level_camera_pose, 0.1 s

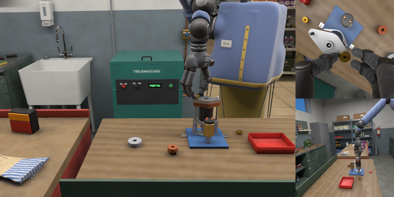R 200 369 1074, 0 100 0, -86 0 -50, 29, tips 0 -26 176, 15 25 178, -15 25 178. Base. Camera 578, -1 34 94, 100 2 0
R550592518500600500414500450029t500500500i500500500m500500500 B500500500

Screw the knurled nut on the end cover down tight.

R550593519500600500413500451019t500505500i500495500m500495500
